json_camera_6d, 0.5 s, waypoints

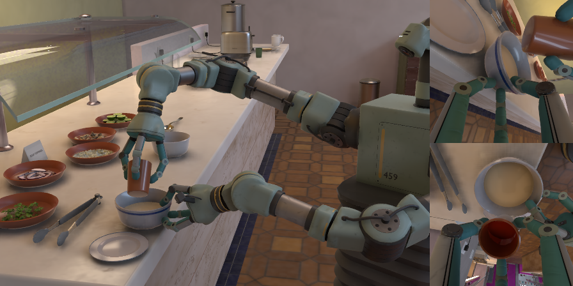R -181 77 1180, -14 97 -17, 84 3 -55, 48, tips 0 -32 146, 29 17 146, -27 16 146. L -110 170 1202, -78 27 56, -38 -92 -7, 21, tips 0 26 147, 18 -10 145, -8 -6 146. Camera 557, -2 -95 -30
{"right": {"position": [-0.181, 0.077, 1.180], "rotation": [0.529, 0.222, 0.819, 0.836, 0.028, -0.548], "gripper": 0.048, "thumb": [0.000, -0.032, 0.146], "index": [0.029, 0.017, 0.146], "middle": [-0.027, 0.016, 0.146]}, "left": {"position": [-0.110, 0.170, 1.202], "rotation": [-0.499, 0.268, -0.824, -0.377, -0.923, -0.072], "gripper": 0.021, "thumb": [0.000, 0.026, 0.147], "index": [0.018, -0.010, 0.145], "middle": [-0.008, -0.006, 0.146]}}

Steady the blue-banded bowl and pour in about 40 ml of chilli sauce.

{"right": {"position": [-0.185, 0.080, 1.173], "rotation": [0.533, 0.414, 0.738, 0.832, -0.099, -0.546], "gripper": 0.034, "thumb": [0.000, -0.022, 0.143], "index": [0.016, 0.009, 0.141], "middle": [-0.014, 0.008, 0.141]}, "left": {"position": [-0.109, 0.170, 1.201], "rotation": [-0.499, 0.267, -0.825, -0.373, -0.925, -0.074], "gripper": 0.017, "thumb": [0.000, 0.023, 0.146], "index": [0.017, -0.009, 0.145], "middle": [-0.007, -0.004, 0.145]}}
